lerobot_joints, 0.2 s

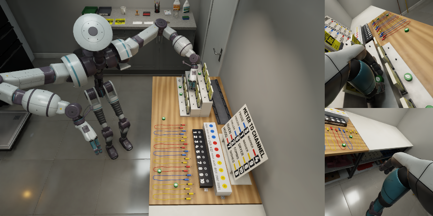R joints -5 115 22 135 63 -52 72, 579 -308 1097, 0 0 -100, 100 0 0, 119, tips 21 -14 152, 30 130 154, 6 130 155. L joints 91 111 -89 104 129 -46 -62, 424 663 973, 1 -3 -100, -81 58 -2, 22, tips 21 -33 153, 30 -76 155, 5 -77 154. Torso joints 486. Base. Camera 1394 -394 2194, -54 41 -73, 59 81 1
{"right_j1.pos": -4.6, "right_j2.pos": 115.0, "right_j3.pos": 21.6, "right_j4.pos": 134.6, "right_j5.pos": 63.5, "right_j6.pos": -51.7, "right_j7.pos": 72.4, "right_grip.pos": 100, "right_thumb_x.pos": 21.3, "right_thumb_y.pos": -13.6, "right_thumb_z.pos": 151.9, "right_index_x.pos": 30.0, "right_index_y.pos": 129.6, "right_index_z.pos": 153.6, "right_middle_x.pos": 5.7, "right_middle_y.pos": 130.3, "right_middle_z.pos": 154.5, "left_j1.pos": 91.2, "left_j2.pos": 110.6, "left_j3.pos": -89.0, "left_j4.pos": 104.4, "left_j5.pos": 129.1, "left_j6.pos": -46.4, "left_j7.pos": -61.8, "left_grip.pos": 19, "left_thumb_x.pos": 21.1, "left_thumb_y.pos": -33.4, "left_thumb_z.pos": 152.8, "left_index_x.pos": 30.3, "left_index_y.pos": -75.5, "left_index_z.pos": 155.2, "left_middle_x.pos": 5.3, "left_middle_y.pos": -76.7, "left_middle_z.pos": 154.0, "t1.pos": 485.8, "forward.pos": 0.0, "left.pos": 0.0, "turn_left.pos": 0.0}

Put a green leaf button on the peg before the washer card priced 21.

{"right_j1.pos": -4.5, "right_j2.pos": 115.0, "right_j3.pos": 21.5, "right_j4.pos": 134.6, "right_j5.pos": 63.5, "right_j6.pos": -51.7, "right_j7.pos": 72.3, "right_grip.pos": 100, "right_thumb_x.pos": 21.2, "right_thumb_y.pos": -13.5, "right_thumb_z.pos": 151.9, "right_index_x.pos": 30.0, "right_index_y.pos": 129.5, "right_index_z.pos": 153.6, "right_middle_x.pos": 5.7, "right_middle_y.pos": 130.2, "right_middle_z.pos": 154.5, "left_j1.pos": 91.1, "left_j2.pos": 111.0, "left_j3.pos": -87.9, "left_j4.pos": 104.8, "left_j5.pos": 128.8, "left_j6.pos": -47.3, "left_j7.pos": -61.0, "left_grip.pos": 24, "left_thumb_x.pos": 21.1, "left_thumb_y.pos": -28.3, "left_thumb_z.pos": 152.8, "left_index_x.pos": 30.3, "left_index_y.pos": -81.5, "left_index_z.pos": 154.6, "left_middle_x.pos": 5.4, "left_middle_y.pos": -83.2, "left_middle_z.pos": 154.1, "t1.pos": 485.8, "forward.pos": 0.0, "left.pos": 0.0, "turn_left.pos": 0.0}
